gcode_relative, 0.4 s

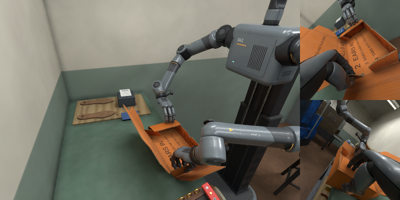R 467 -108 933, 3 44 -90, 7 89 45, 48, tips 16 15 123, 26 79 125, 6 79 125, -15 79 121. L 548 206 922, 0 0 -100, -27 96 0, 1, tips 17 -33 122, 24 -47 122, 6 -55 124, -14 -65 120. Base. Camera 847 588 1495, -30 -82 -48, -94 34 2

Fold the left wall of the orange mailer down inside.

T1 G91 G1 X0.0 Y0.0 Z0.0 A0.0 B0.0 C0.0 S47.4
T2 G91 G1 X-17.6 Y-11.5 Z-13.7 A2.6 B-9.6 C-6.8 S0.0
T2 M100 (thumb) 0.2 -8.9 -4.9
T2 M100 (index) -1.0 6.6 -3.6
T2 M100 (middle) 0.0 1.0 -1.0
T2 M100 (ring) 0.3 1.2 0.2
